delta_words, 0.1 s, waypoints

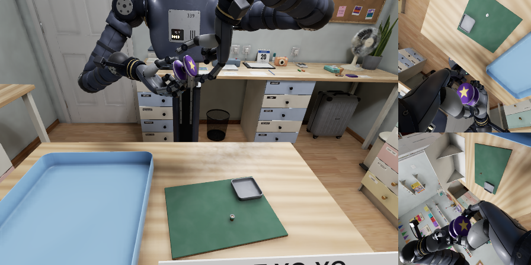R -52 153 557, 83 -50 -26, 34 81 -48, 48, tips 13 17 124, 23 81 128, 5 80 125, -10 43 56, -22 42 51. L -17 131 542, -83 49 26, -54 -82 -19, 69, tips 15 -5 125, 24 -90 125, 6 -90 125, -10 -40 62, -21 -40 57. Base. Camera 504, 2 52 85, 100 -4 0

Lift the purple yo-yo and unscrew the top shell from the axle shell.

R left 1 near 2 tipaway 29 ccw 17 tipright 8 close 15t500532490i498497500m500473489r500500500l500500500 L right 0 tipnear 21 cw 13 tipleft 7 close 2t500499500i500502500m501502500r500500502l500500502 B500500500
